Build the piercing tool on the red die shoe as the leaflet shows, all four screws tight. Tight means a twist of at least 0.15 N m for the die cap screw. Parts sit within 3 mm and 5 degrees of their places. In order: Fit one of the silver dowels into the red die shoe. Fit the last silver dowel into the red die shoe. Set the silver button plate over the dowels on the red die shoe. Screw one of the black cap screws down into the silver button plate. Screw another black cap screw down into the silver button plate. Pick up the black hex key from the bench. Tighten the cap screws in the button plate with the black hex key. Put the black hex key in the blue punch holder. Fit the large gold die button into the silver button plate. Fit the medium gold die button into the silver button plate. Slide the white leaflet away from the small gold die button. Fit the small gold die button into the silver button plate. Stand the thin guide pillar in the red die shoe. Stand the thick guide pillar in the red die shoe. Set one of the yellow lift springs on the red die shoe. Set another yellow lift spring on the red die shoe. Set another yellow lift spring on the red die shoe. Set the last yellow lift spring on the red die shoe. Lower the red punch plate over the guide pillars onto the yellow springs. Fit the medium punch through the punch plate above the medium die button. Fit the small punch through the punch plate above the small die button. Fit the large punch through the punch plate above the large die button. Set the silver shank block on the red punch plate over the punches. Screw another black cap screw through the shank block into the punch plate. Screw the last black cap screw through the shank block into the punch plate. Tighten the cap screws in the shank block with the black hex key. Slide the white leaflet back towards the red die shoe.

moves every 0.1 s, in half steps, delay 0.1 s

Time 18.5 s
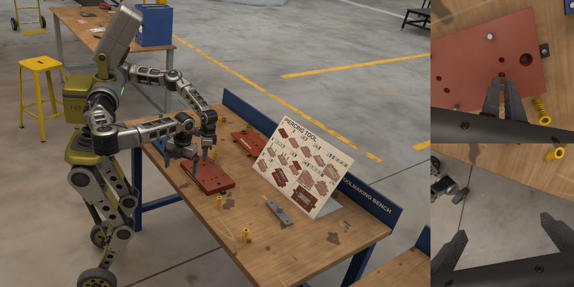C531 R487718550500600500591500458110e429664508 L512748620499600500495500600009e467674674

L502510500
hold
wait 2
L498504502
L498508502500500502500
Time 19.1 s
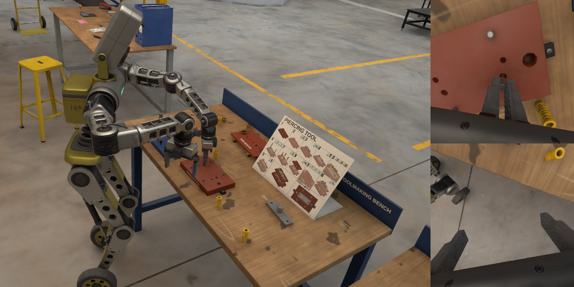C531 R487718550500600500591500458110e429664508 L512750620500600500495500600009e467676672

L498512502
L498512500
L500510500
L500510500
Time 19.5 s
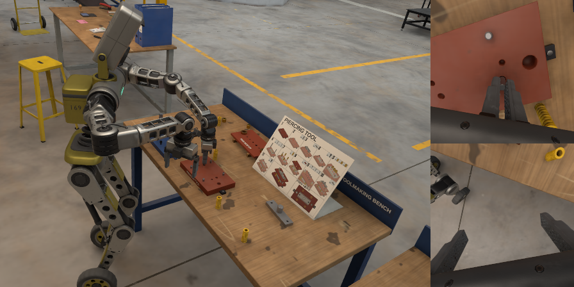C531 R487718550500600500591500458110e429664508 L512752620499600500495500600009e467678672

L500512500
L500510500
L500506500
L500502500500500500512
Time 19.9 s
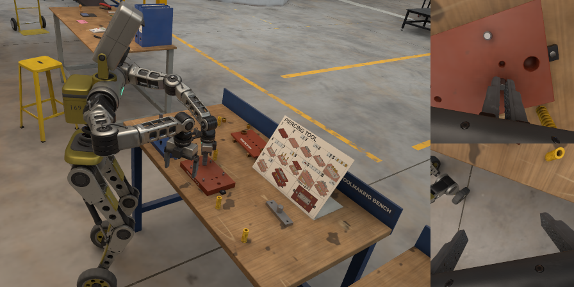C531 R487718550500600500591500458110e429664508 L512755620499600500495500600009e467679672

hold
hold
hold
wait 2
L500478500500496500500
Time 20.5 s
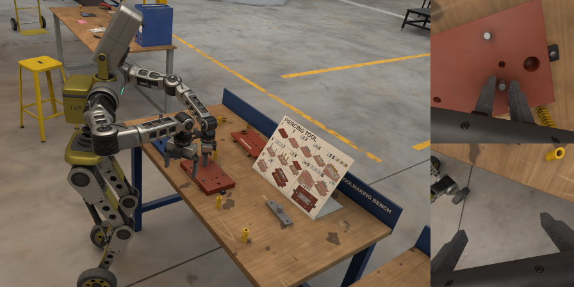C531 R487718550500600500591500458110e429664508 L512755620499600500495500600021e467679672

R499502504500500500460 L497454506500490500500
R494508523500502500460 L489438531500470500500
R488514549500502500460 L478432561500452500500
R483524582498500500460 L468440590498444500500e497420607
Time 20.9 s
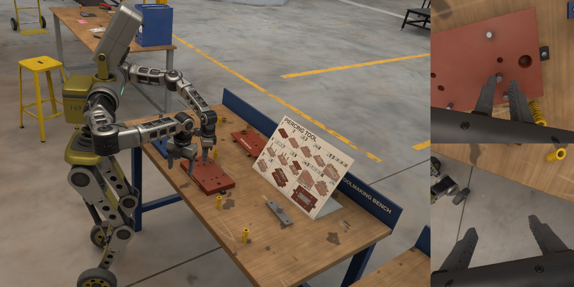C531 R487719552500600500590500457070e429664508 L511747623499600500484500599021e468673677

R477534608500500500476 L461454607500440500500e484426617
R473540619500502500500 L457462617500440502500
R473540621e581470561 L457464617500442502500
R472540623e587472576 L455466616500442502500
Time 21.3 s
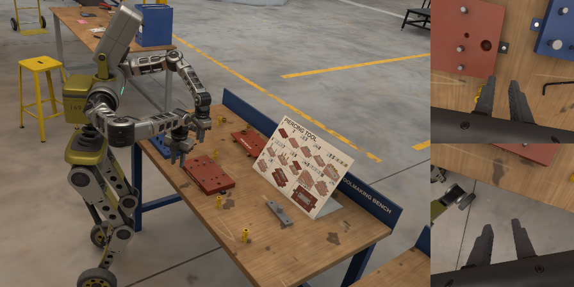C531 R482726574500600499590500457029e442658516 L503735645500600499443501582021e465657702

R472540625502502500500e589482591 L455466618502442502500
R472540625e585492602 L457466619502442502500
R472540623e577500613 L457466619502442502500
R474540626 L455466618502442502500
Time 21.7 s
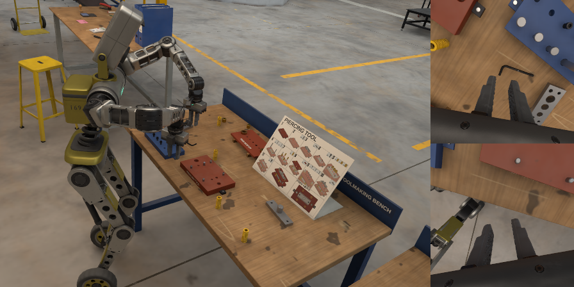C531 R476735601500600499590500456029e461654536 L494727671500600499413501550021e452648725

R474540626502502498500 L455466616500444500500e413508592
R475538622 L457466619500444500500e407522587
R476536614500502500500 L457466619502442502500e405536578
R482528588500502500500 L457468619502442502500
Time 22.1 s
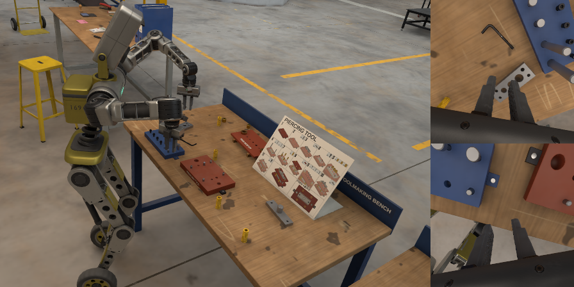C531 R470744629500600500589500455029e474658564 L484719696501600499400501509021e433649746

R489518559 L457470617502442502500
R496508528 L461486605502440502500e418548542
R499502508 L467506592502442502500e435552530
L478522559502454502500
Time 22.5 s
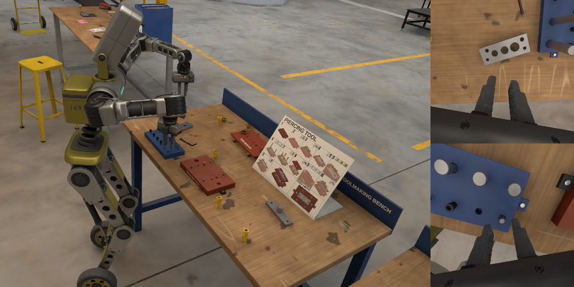C531 R467748643500600499589500454029e477662578 L475714721501600499406500465021e413659758

L490530527502470500500
L497520508502486500500
hold
hold
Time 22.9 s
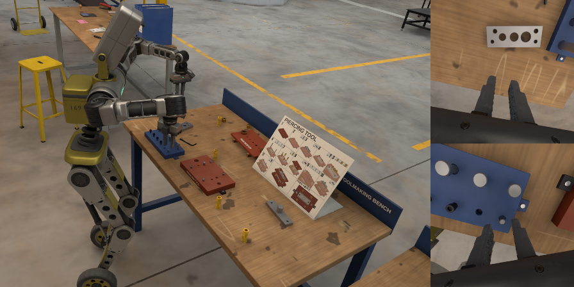C531 R467748643500600500589500454029e477662578 L472718729500600500418500443021e407664760

R500516498
R500532498
R500538500 L502502500
R498534500
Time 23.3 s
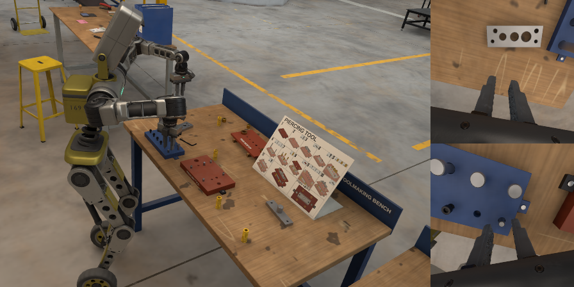C531 R467752642500600500589500454029e477664579 L472718729500600500418500443021e407664760

R498520498
hold
hold
R500500500500502500471
